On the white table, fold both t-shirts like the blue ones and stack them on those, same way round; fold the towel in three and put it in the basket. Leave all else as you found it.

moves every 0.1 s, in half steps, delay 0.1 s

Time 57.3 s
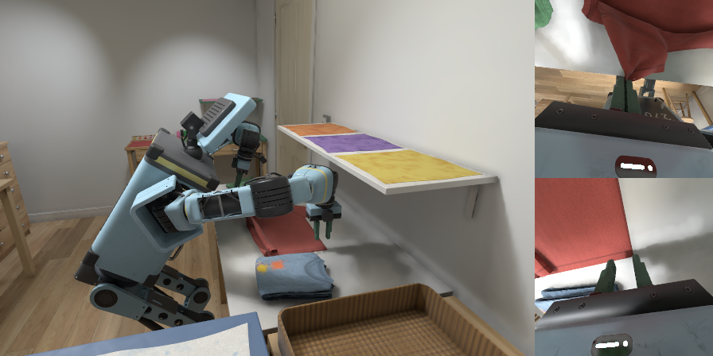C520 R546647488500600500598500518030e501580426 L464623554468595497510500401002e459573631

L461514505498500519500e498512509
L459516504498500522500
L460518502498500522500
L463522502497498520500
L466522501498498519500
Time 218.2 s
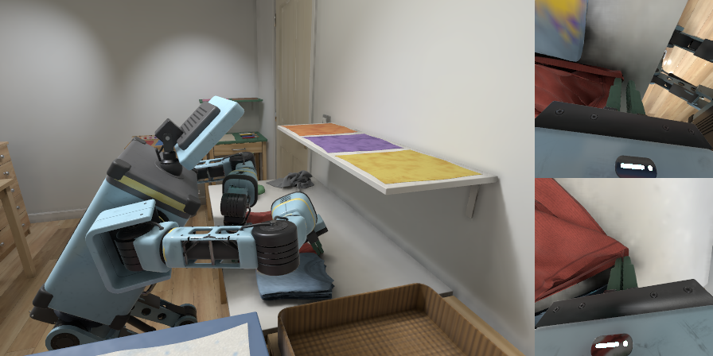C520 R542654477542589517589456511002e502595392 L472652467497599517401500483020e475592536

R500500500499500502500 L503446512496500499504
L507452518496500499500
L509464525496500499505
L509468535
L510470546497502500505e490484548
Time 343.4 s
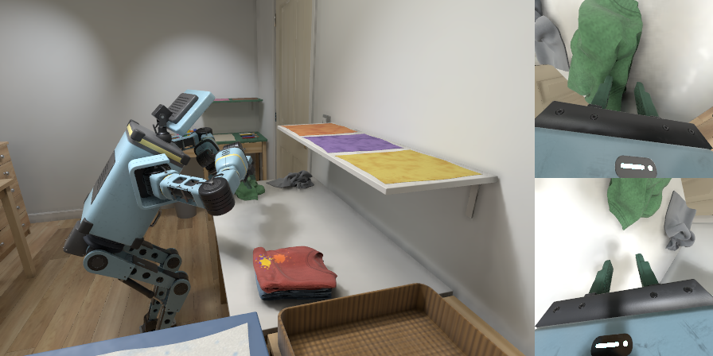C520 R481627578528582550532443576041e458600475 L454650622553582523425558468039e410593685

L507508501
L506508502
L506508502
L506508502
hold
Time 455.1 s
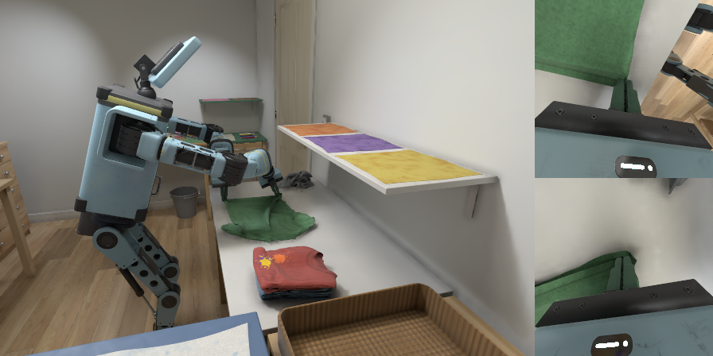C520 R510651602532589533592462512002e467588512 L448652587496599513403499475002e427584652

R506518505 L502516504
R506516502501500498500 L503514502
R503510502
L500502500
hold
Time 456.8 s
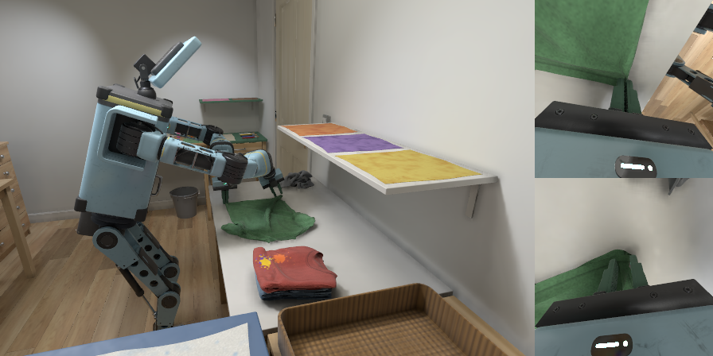C520 R511649602533589533591462513025e467587512 L448655587496599513403499475002e427585652

R504464485492498494500
R506466482487498490500
R507470478486498489500
R507476478489498491500
R505486486494500495500
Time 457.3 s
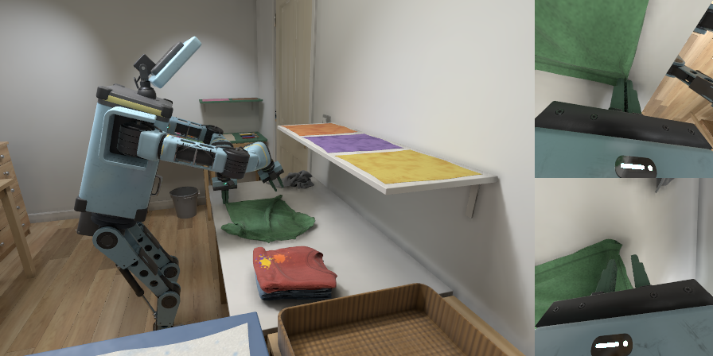C520 R513641597539588525588456518026e470581509 L448655587496599513403499475002e427585652

hold
R500500500
hold
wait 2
L500500500500502500507
L500500500500502500517
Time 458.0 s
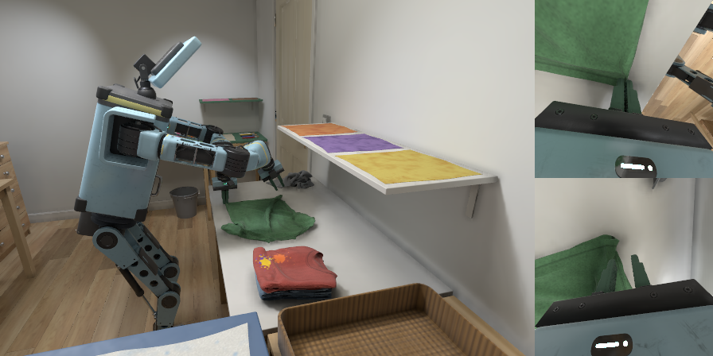C520 R513640596540588524588455518026e470581509 L448655587496599513403499476006e427585652

hold
hold
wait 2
R501494493498496493500 L503476500500500500505e506480502
R501486486497494488500 L503454500500500500507
R502476478494492485500 L501442496495496504500
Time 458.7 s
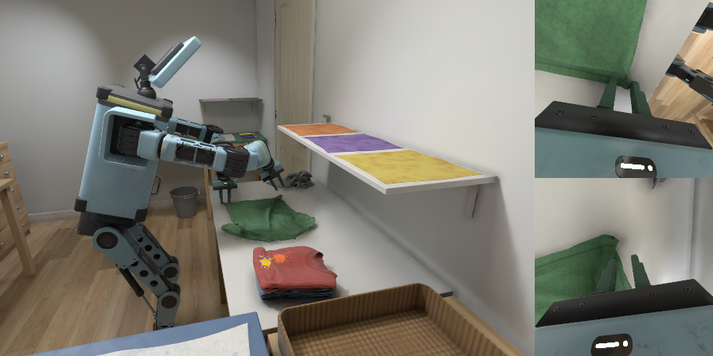C520 R513639595543587524586452520026e470580507 L449651587496599513403500476026e428582653

R503472477491490485503 L499440494490492510500
R506466476488488483500 L501434488489488514500
R506464472485486483500 L503432482488486516500
R506458469485486483500 L505432474485486516500
R506454469486486482500 L504434468485486516503
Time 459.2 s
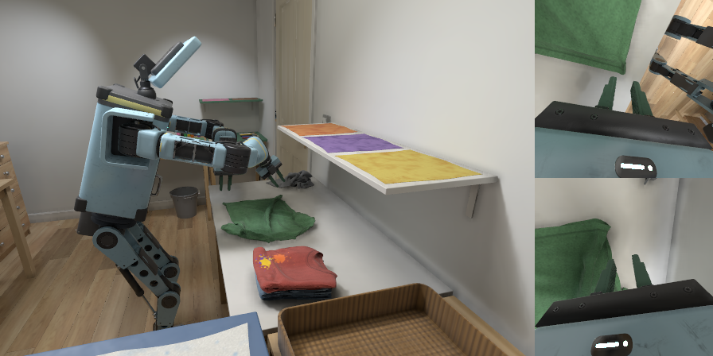C520 R514630588553582521574443535029e472574500 L449633584485599502406486467026e429576654

R505454471485486483500 L505438464487488517500
R505452471487486485500 L507440462488488516500
R506452472488488486500 L508446461487488513500e512482479
R504458475490490487500 L505454464489490511500
R501474486 L504474478494494508500
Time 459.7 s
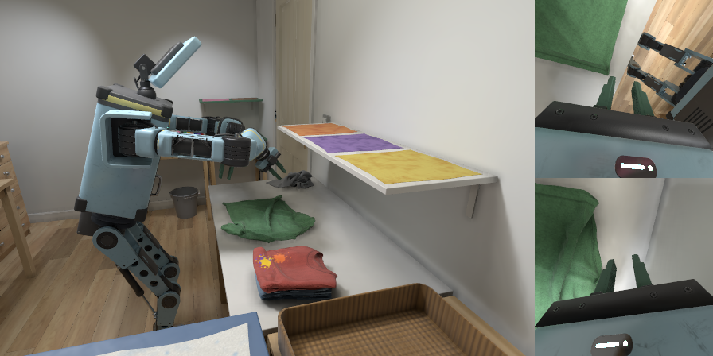C520 R516617580563575519559438551029e473565493 L451617574472595487414469460029e432572649

R501494496
L502500501
hold
hold
hold
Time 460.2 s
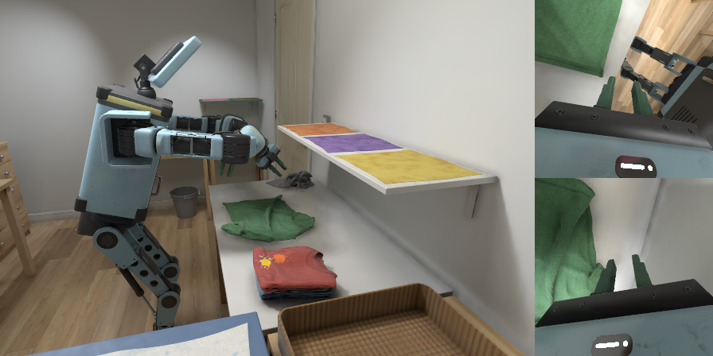C520 R516615579564574519558437552029e473565492 L451615572469594485415466459029e432572648

R500498500
hold
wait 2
B500498500
B500494499
B499489499
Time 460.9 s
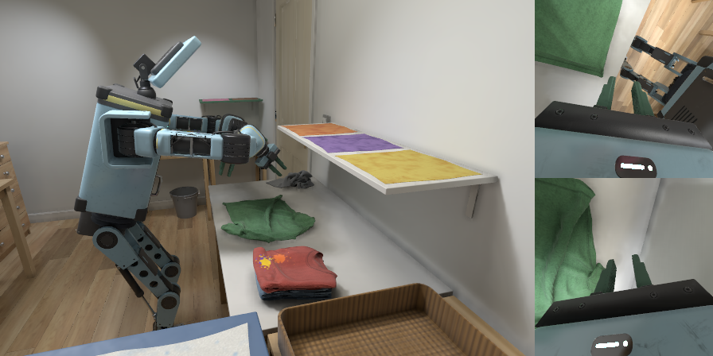C520 R516615579564575518558437552029e473565491 L451615572469594485415466459029e432572647

B498483498
B498477497
B498473497
B498470497
B497467496
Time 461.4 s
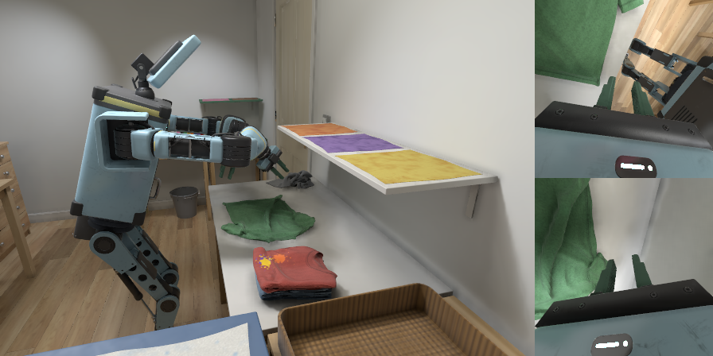C520 R519615566564575518558437552029e475565477 L454615559469594485415466460029e436572634

R498500499 B497465496
B497465496
B497466496
B498468496
B498471496
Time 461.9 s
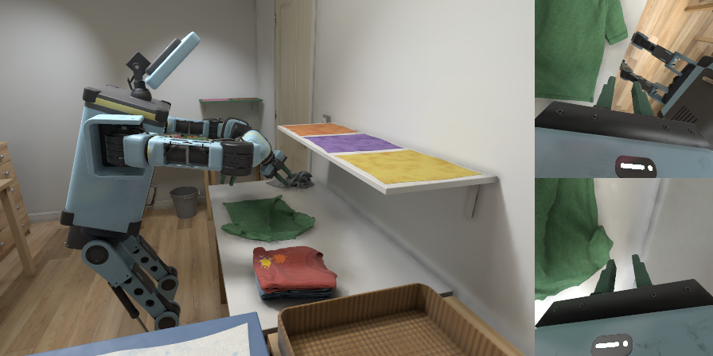C520 R522615544565574517559437551029e477565457 L458615539469594486414466461029e441572614

L499500502 B498475497
B498479498
B499484498
B499490499
hold
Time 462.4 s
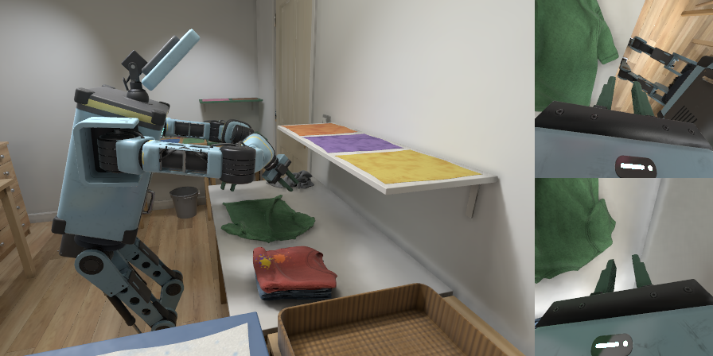C520 R525615531565574516560437550029e479565445 L460615526469594487414466462029e443572603

hold
hold
hold
hold
R505500504496492499500 L500500497502498497500
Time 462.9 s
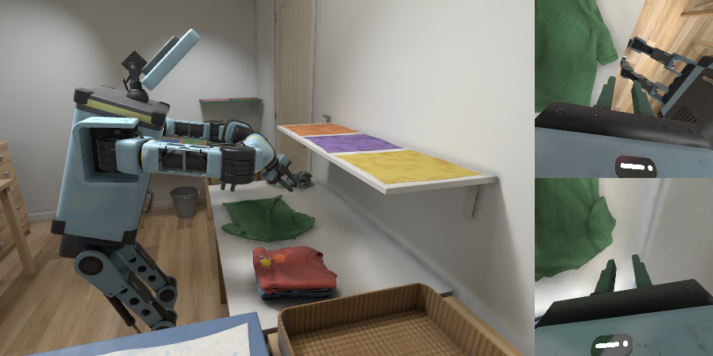C520 R525615531565575516560437550029e478565446 L460615526469594486414466462029e443572603

R510500510488484499500 L497502498505494496500
R513500513487482497500 L494502498506492495500
R514502511487480497503 L495502496508492493500
R514502511486478499500 L495500496508492493500
R516502512484478498500 L494500495508492493500
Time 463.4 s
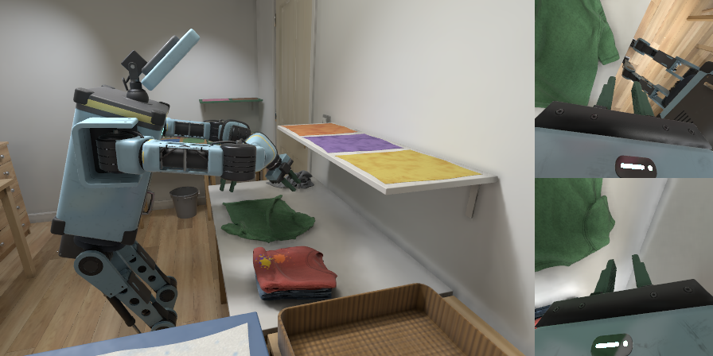C520 R528615533563575518550443565032e479563448 L459615525474596490415472455029e444571602

R517500513484476498500 L494502495508492493500
R517500513483476499500 L495502496509492492500
R517500513483476499500 L495502496509490492500
R518502516484476498500 L494502495509490492503
R517502513484476498500 L494502495508492493500
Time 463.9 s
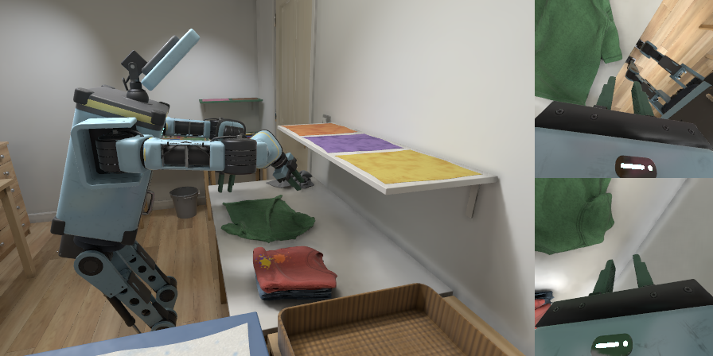C520 R532615537560578520532454583032e479560453 L457616524482598496418483446029e445569600

R517500513482474497500 L495500496508492493500
R517500513482476497500 L495500496509492492500
R516502512484478498500 L494502495508492493500
R513502513486478499500 L494502495508492493500
R514500511486480499500 L495500496508492493500
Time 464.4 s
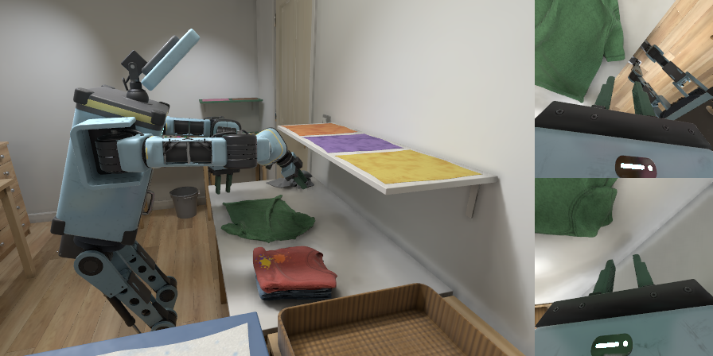C520 R537616541557579521510468594032e479558458 L455616523488599503421492439032e446566597

R514500511487480497500 L495500496506492495500
R511502509490484497500 L496502499505494496500
R506500505493490499500 L498500499
L498500499501498498500
L500500500
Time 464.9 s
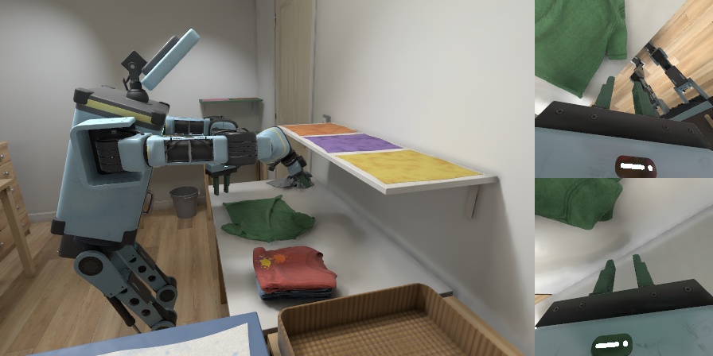C520 R540616543555581521496477597032e479558462 L454616522492599507425499434032e446565595

L500500500
R500504500 L500502500
R500518500e504516498 L500512500e503524500
R498538499500500503500e511538496 L500530500500502503500e507558498
R498552499e516558492 L498544499e510584497
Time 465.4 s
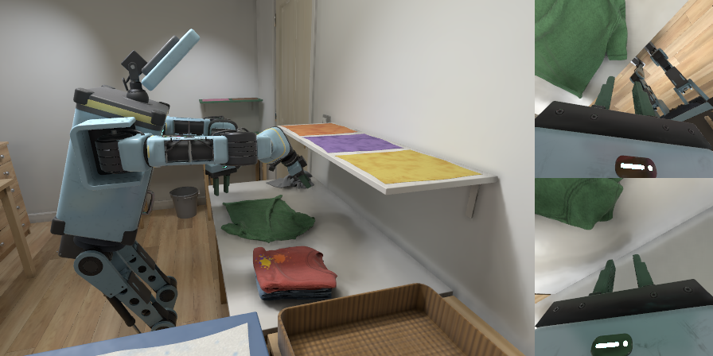C520 R539619543554581521496477597032e480562461 L454618522492599507425499434032e447572595

R500550500e516562492 L500550500500500500500e510588497
R500548500e515560494 L500550500e508582496
R500540500e512552494 L500542500e508570496
R502532501e511546496 L500536500e508560496
R500536500e510550497 L500538500e506562495
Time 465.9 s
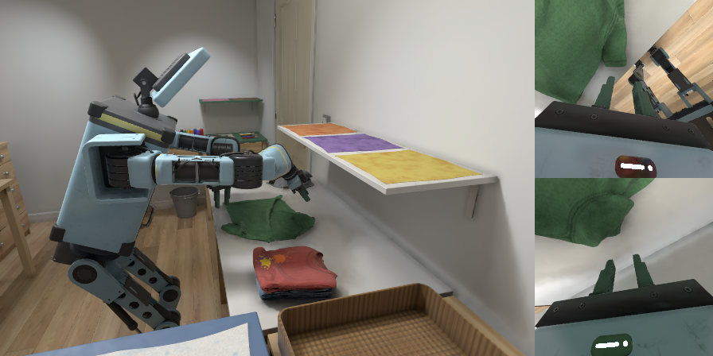C520 R539633543554582521496477597032e484578459 L454632522491599507425498434032e449593594

R502534501e508548496 L500536500e505560494
R502532501e508546496 L502536501e504560495
R500526500500500497500e506544495 L503530500500500497500e505556494
R501514498e506536495 L501518498e505546491
R503502500 L500506500501500498500e501524493
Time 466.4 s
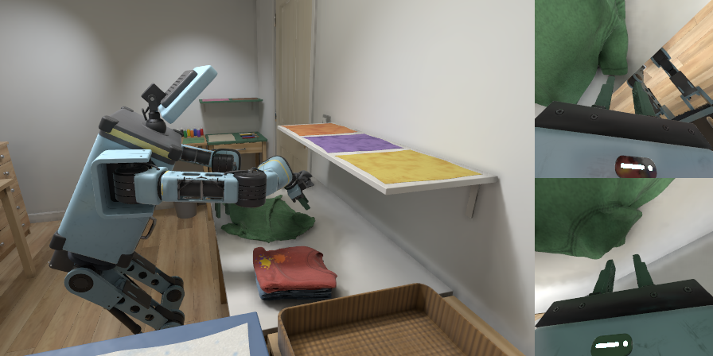C520 R539641543554581521496477597032e486590458 L454641522492599507425498434032e450609592

R502496501 L500500500
R499500502
hold
hold
R512510507492504504500 L497516500499498494500e501494511
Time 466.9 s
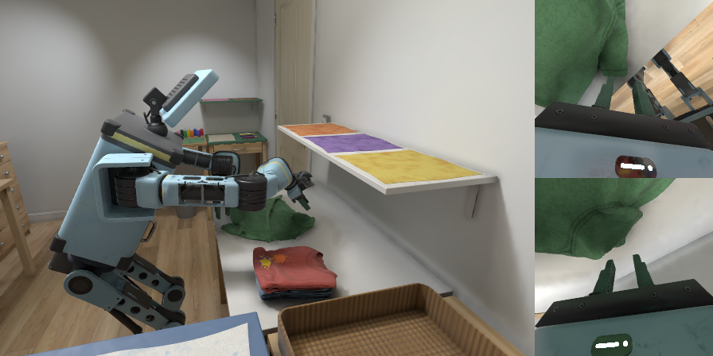C520 R540641543555581521496477597032e486590458 L454641522492599507425499434032e450609592

R525520514481506508500 L496530499499496489497e502486520
R523528516476506512500 L497536500495494486500e501482521
R520530510476506512500 L497538500495494486500e501482518
R512536504483504509500 L498538499497496490500e502482514
R504538501492502504500 L498536499499498494500e503484510
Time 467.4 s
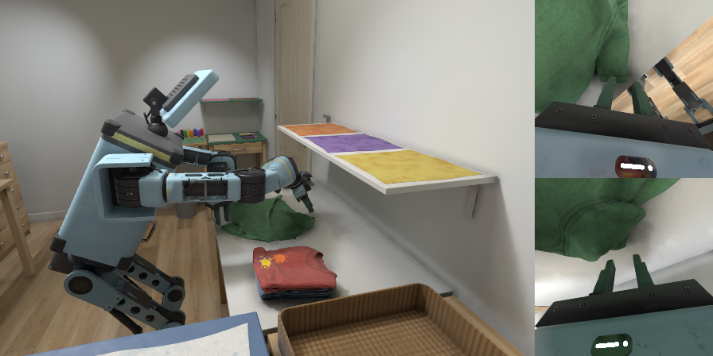C520 R545647546548588503502495600032e484591476 L454650522503600505428506431029e451605596

R503538500497502500500 L500530500e501494506
R502534501 L500524500e498506503
R500522503 L500514500e499504502
L500506500e499504502
Le500502500
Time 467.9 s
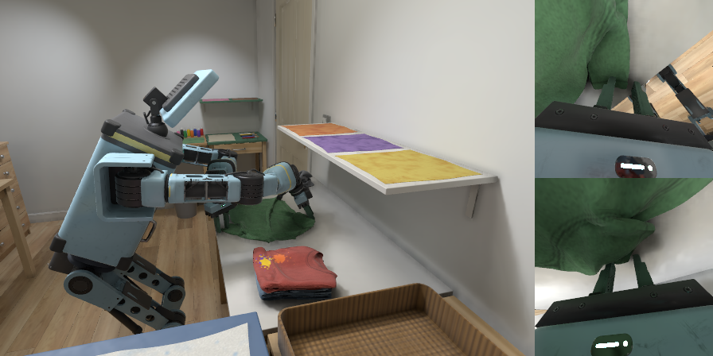C520 R546655546547588501503497600032e483594479 L454656522505600505428507431029e451605597

hold
hold
hold
R500502500
R501504498 L500502500
R503504500 L500504500
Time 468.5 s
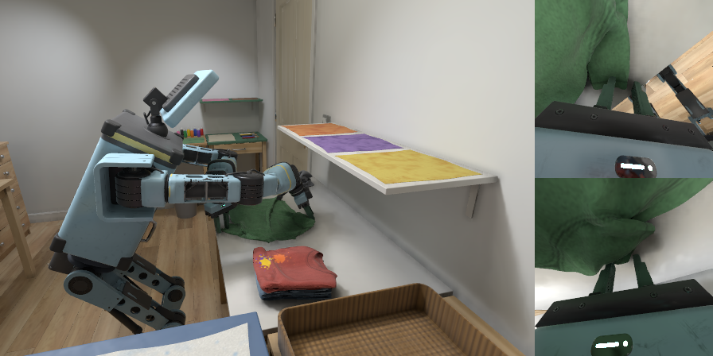C520 R545656546547588501503497600032e483595479 L454656522505600505428507431029e451605597

R503504500500500500497 L500504500500500500497
R502504501 L500504500
R500504500500500500495 L500504500500500500496
R500504500
R503504500500500500497
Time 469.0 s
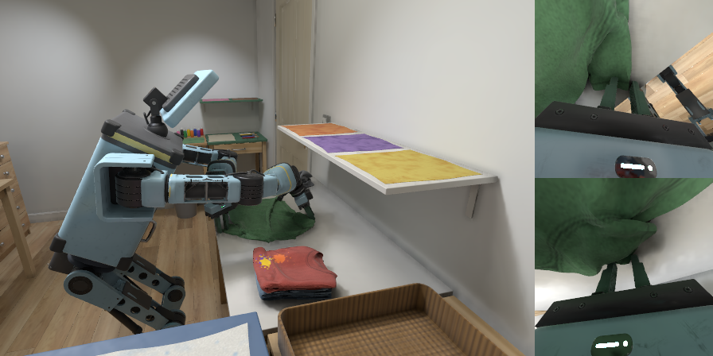C520 R546656546547588501503497600026e483595479 L454657522505600505428507431022e451605597

hold
R500504500500500500497 L500504500499500502497
hold
hold
R501506498 L500502500
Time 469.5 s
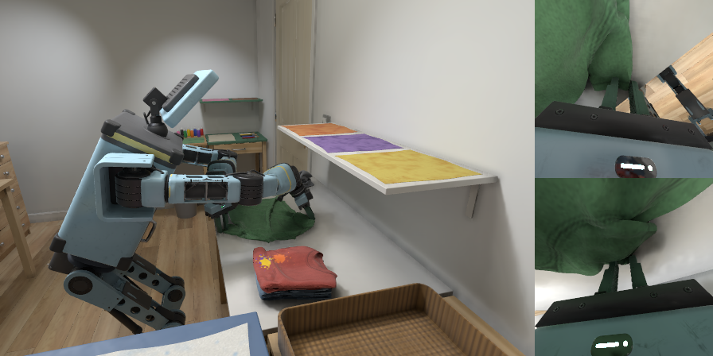C520 R546656546548588501503497600020e483595479 L454657522505600505428507431020e451605597

hold
R500504500 L500504500500500500500
hold
hold
L500502500
R501506498
hold
R500504500
hold
L500504500
R501506498
hold
R500504500 L500502500
hold
R500506500
L500504500
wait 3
L500502500
hold
R500504500
L500504500
hold
hold
R501506498
hold
R500504500 L500502500
hold
hold
R501506498 L500504500
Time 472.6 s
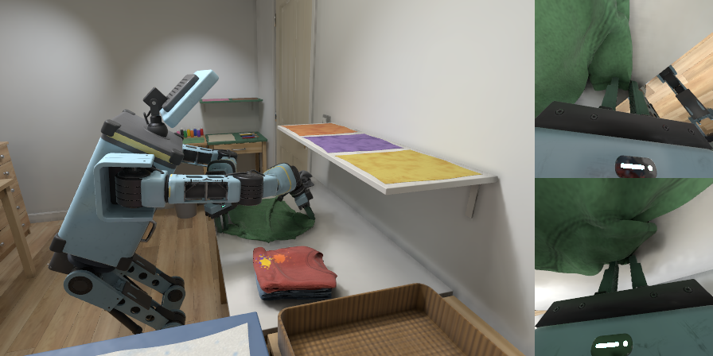C520 R546656546548588501503497600020e483595479 L454657522505600505428507431020e451605597

hold
R500504500
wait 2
R501506498 L500502500
hold
R500504500
L500504500
hold
R501506498
hold
R500504500
L500502500
hold
R501506498 L500504500
R500506500502500501497 L500504500500500500496
R500504500
R500504500499500502500
hold
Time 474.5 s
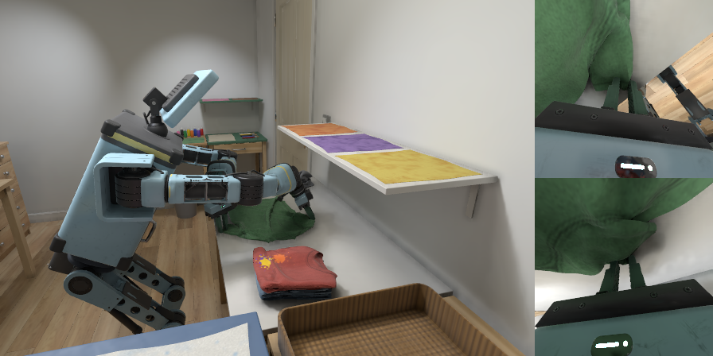C520 R546656546547588501503497600017e483595479 L454657522505600505428508431016e451605597

R500506500 L500502500
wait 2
R500504500
R500504500500500500495 L500504500499500502497
L500504500499500502497
L500502500500500500497
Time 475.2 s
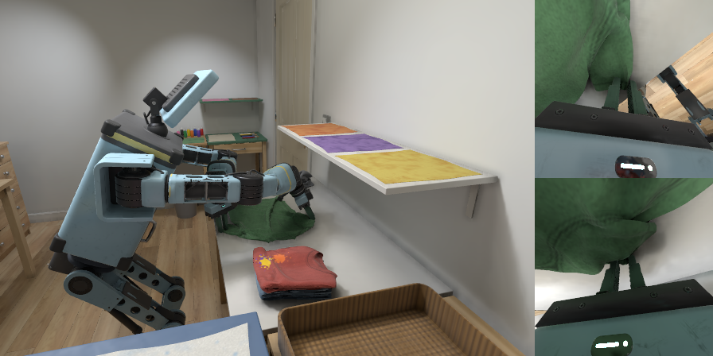C520 R546656546547588500503498600013e483595480 L454657522505600505428507431013e451605597

R502506501502500501500
R500506500502500501497 L500504500500500500497
R500504500500500500497
R500504500500500500497 L500504500499500502504
R500506500500500500495
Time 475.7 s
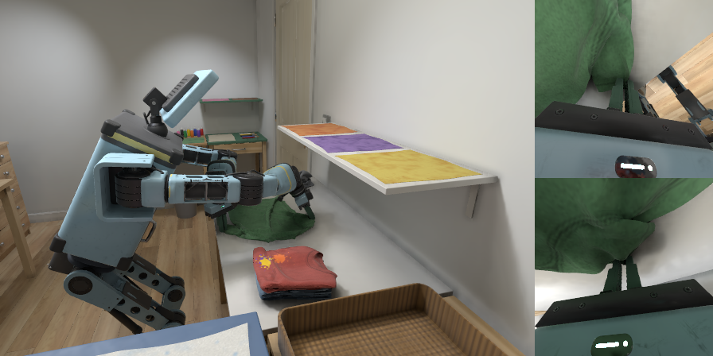C520 R546656546548588501503497600004e483595479 L454657522505600505428507431005e451605597

R500506500502500501505
hold
R501506498499500502500
L499502502
R501504498500500500497 L499502502502500501497
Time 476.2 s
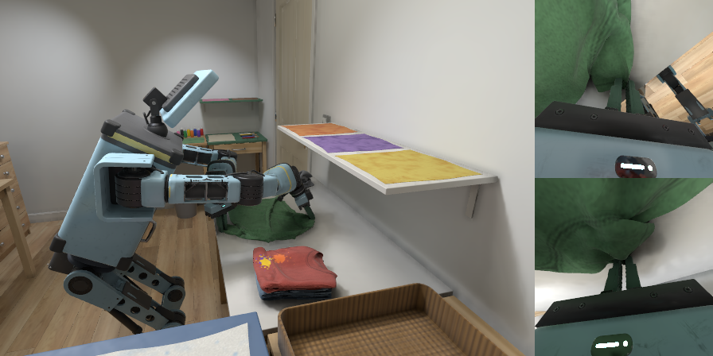C520 R546656547547588501503497600008e483595480 L454657522505600504428507431009e451605597

L502504501
L500504500500500500497
R500506500 L500502500
R500506500499500502497
L500504500500500500505
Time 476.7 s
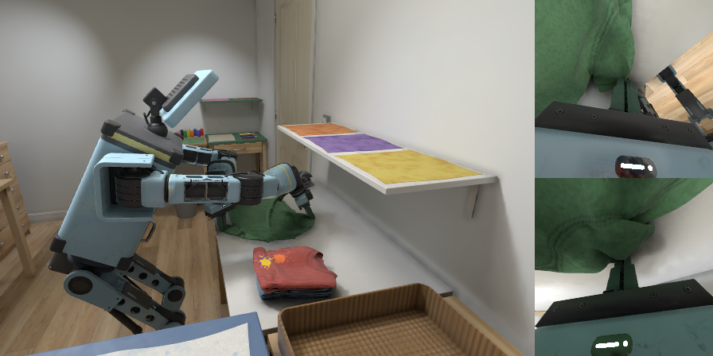C520 R546656546548588501503497600003e483595479 L454656522505600505428507430002e451605597

hold
R501506498500500500505
hold
R500504500
hold
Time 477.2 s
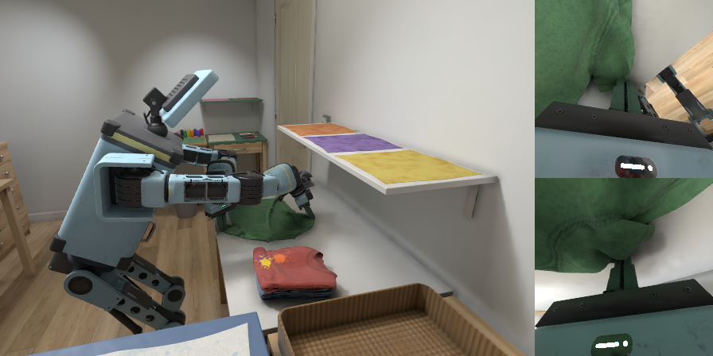C520 R546656546547588501503497600003e483595479 L454656522505600505429507430002e451605597

L500502500
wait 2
R502492497506504499500 L500492497499494504500
R502478494508508499500 L498482496499490507500
R505468494511510499500 L498476493499486507500
R504466495512510497500 L496474492499484507500
R506466492514510495500 L496476492501484508500e506478492
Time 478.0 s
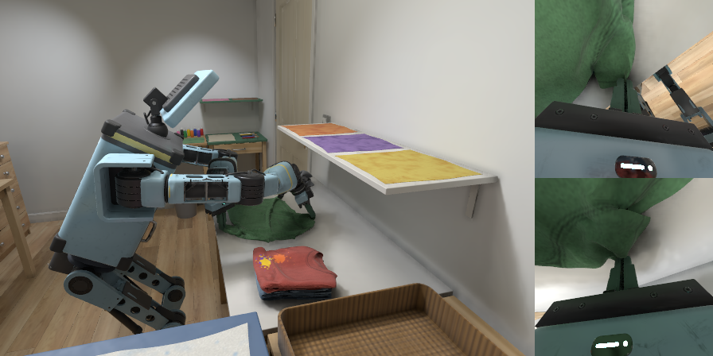C520 R547651545548587504509490599003e484593475 L453652521500600504435503424002e451604596

R506472492515510497500 L496478492501484508500e509466492
R509480492515512497500 L496484489498482509500e506476495
R509488492514512498500 L493490489498480509500
R510492490514514498500 L495494491498480509500
R511498489516516499500 L495498491498480509500
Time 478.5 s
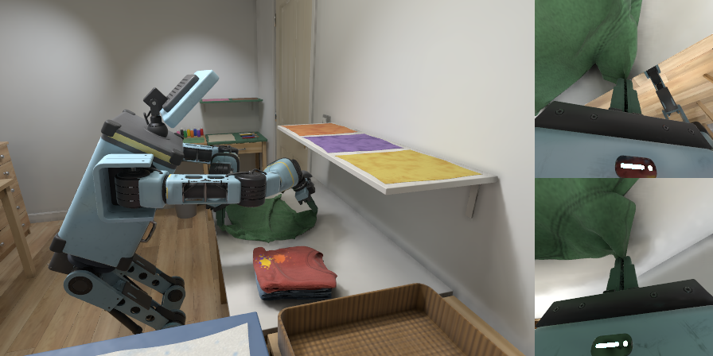C520 R549645543552585510519477595003e485592468 L452648518491600503448498414002e452600594

R511502489516516499500 L494500488498480509500
R513502490514514498500 L493500487498480509500
R514502488514514498500 L493500487499480507500
R514502488513514500500 L493500489499482507500
R516502489513514500500 L493500489499482507500
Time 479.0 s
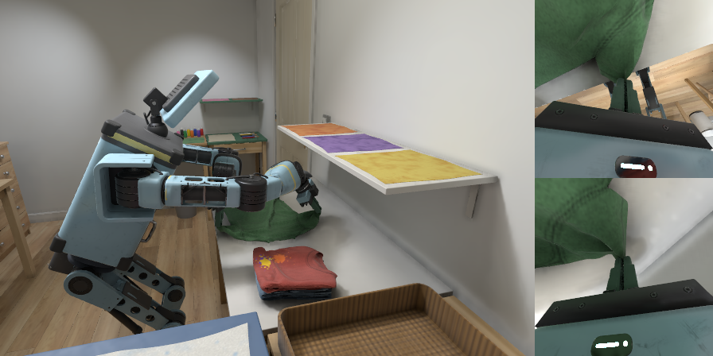C520 R553646540554583514532464587003e485594464 L450648515483599500466494406002e452602592

R516504489513514500500 L493502489498482506500
R516506489511512499500 L495502491498484506500
R515504491508510499500 L496500492498488506500
R509502495506506499500 L496500495499492504500
R501500498503502500500
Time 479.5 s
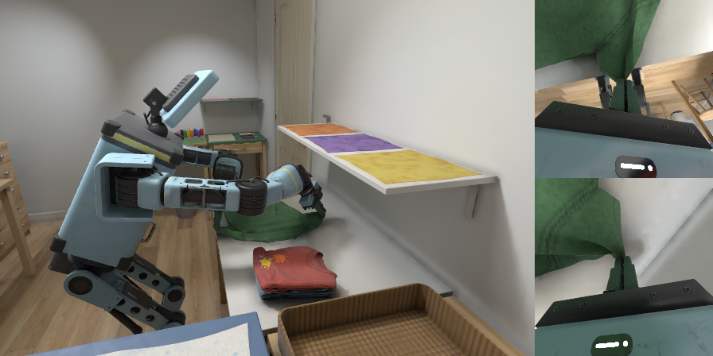C520 R557647537556581516542455579003e485596462 L448648513478597496480491403002e452605591

R500500500
R500500500
L500500500
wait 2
R506500502500502500500
R510500503501502498500
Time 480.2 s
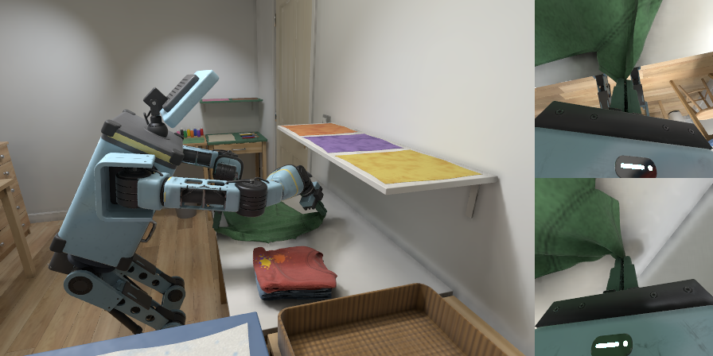C520 R557647537556581516542455579003e485596463 L448648513477597496480491402002e452605591

R512500504502502497500
R516502502502502497500 L501498498
R518502503502502497500
R516502505504502495500
R515502504
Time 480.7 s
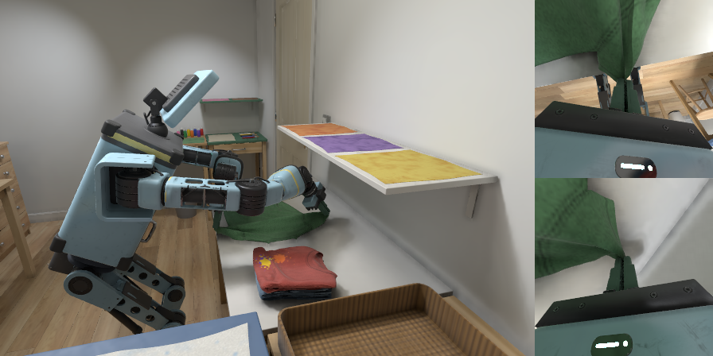C520 R561647538559579517542452577003e485596466 L448647512477597496480491402002e452604591

R515502504501502496500
R515500504501502496500 L502500501501500498500
R513500503502502497500
hold
L498500499
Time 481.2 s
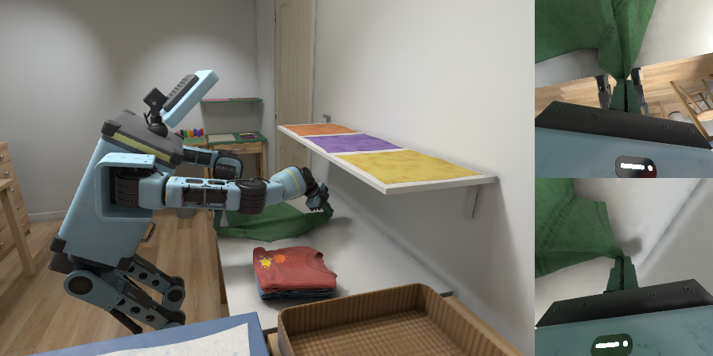C520 R565647539561577517542450576003e485597468 L449647513478598496480492402002e452604591

hold
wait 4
R500506503 L503506500
R499510504 L506512499
R499512504 L507516498
R500512503 L507518498497500500500
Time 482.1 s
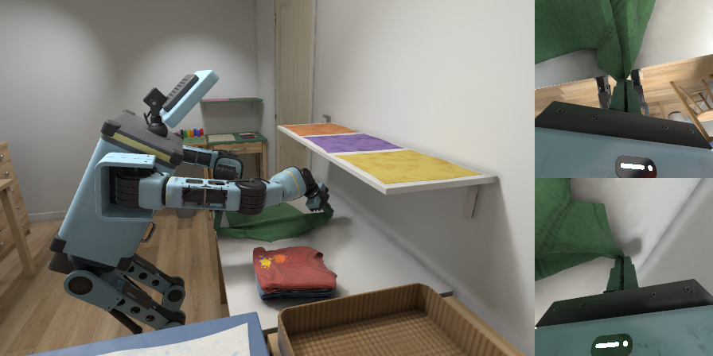C520 R564649540561577517542449576003e484598469 L449649512478597496480492402002e452605591

R499512504498498499500 L507520498
R501512506 L507520498
R501512506501500498500 L507516498
R499510504 L506514499
L503508500
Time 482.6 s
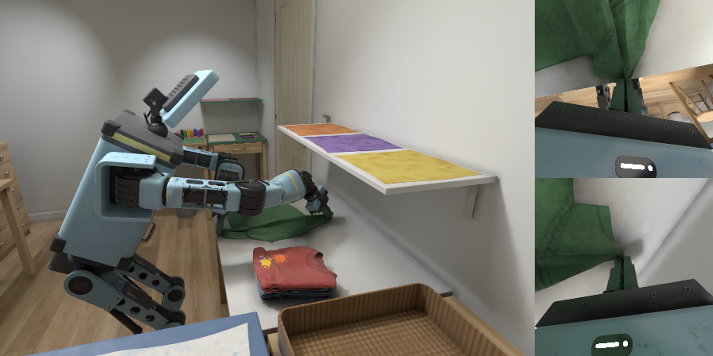C520 R564652541562576518541449576003e484599470 L451654512478597495480491402002e451608591

hold
L500500500
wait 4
R500500503
hold
hold
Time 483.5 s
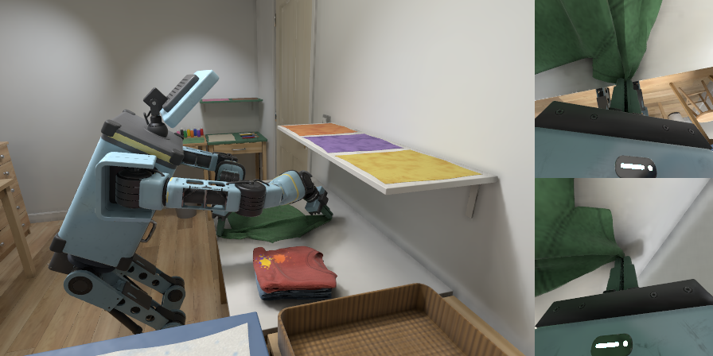C520 R564652542562576518541449576003e484599471 L451655512478597495480491402002e451608591

hold
L500500500500500500510
L500500500502500501518
hold
hold
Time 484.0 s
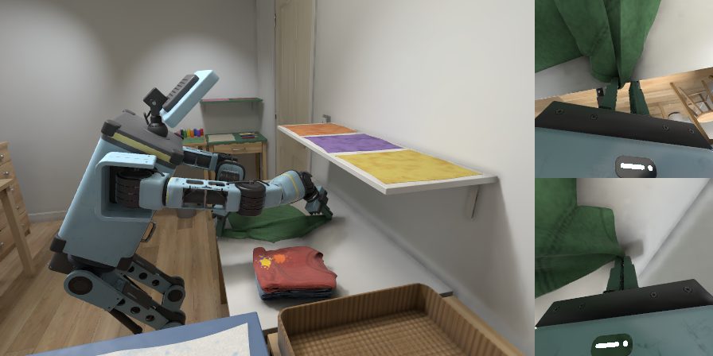C520 R564652542562576518541449576003e484599471 L451655512477597496480491402020e451608590

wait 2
L502476501501500498504
L503454502501500498506
L504446505500504497500
L505448509501510493500
L511450516500514490500e507458511
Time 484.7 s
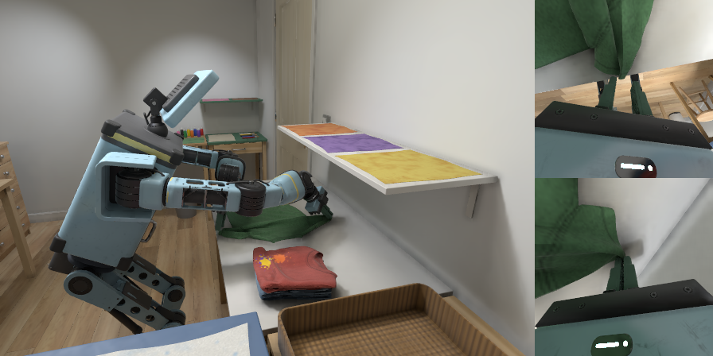C520 R564652542562576518541449576003e484599471 L452645513480598496478492403026e452602591

L514450524501518488500e505452519
L519450535501520488500e504438528
L521450542501520488503e499436537
L525454550501520486500
L529456558501522486500
